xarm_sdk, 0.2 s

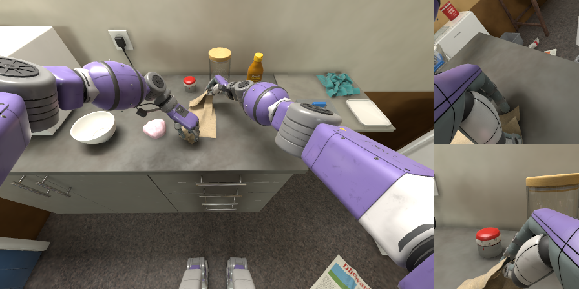R 696 46 968, 20 69 -70, 96 2 29, 0, tips 9 45 121, 17 51 124, 6 45 63, -10 43 56. L 480 108 918, -1 -1 -100, 31 95 -1, 21, tips 15 -22 124, 15 -72 126, 6 -44 74, -10 -40 66. Base. Head 0 54. Camera 92 0 1412, 58 0 -81, 0 -100 0
right.set_servo_cartesian([695.5, 45.6, 968.0, 157.2, -40.9, 106.4])
right.set_gripper_position(0)
right.move_thumb(8.9, 44.5, 121.2)
right.move_index(17.5, 50.9, 123.6)
right.move_middle(6.5, 45.1, 62.6)
right.move_ring(-9.8, 42.7, 56.0)
left.set_servo_cartesian([479.5, 108.5, 918.3, -179.4, -0.3, 161.8])
left.set_gripper_position(190)
left.move_thumb(14.9, -21.5, 124.3)
left.move_index(15.4, -72.4, 125.7)
left.move_middle(6.4, -43.6, 74.3)
left.move_ring(-10.0, -40.2, 66.5)
base.move(0.0, 0.0, 0.0)
head.move(0.0, 54.5)

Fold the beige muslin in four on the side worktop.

right.set_servo_cartesian([695.6, 45.6, 968.1, 157.2, -40.9, 106.3])
right.move_thumb(18.6, 70.7, 107.5)
right.move_index(22.7, 24.0, 107.1)
right.move_middle(6.5, 44.4, 63.3)
right.move_ring(-9.8, 41.9, 56.5)
left.set_servo_cartesian([479.5, 108.5, 911.3, -179.4, -0.3, 161.8])
left.set_gripper_position(191)
left.move_thumb(15.0, -21.4, 124.3)
left.move_index(15.3, -72.8, 125.1)
left.move_middle(5.5, -43.8, 74.1)
left.move_ring(-10.0, -40.0, 66.9)
base.move(-0.1, 0.1, 0.0)
head.move(-0.1, 54.4)
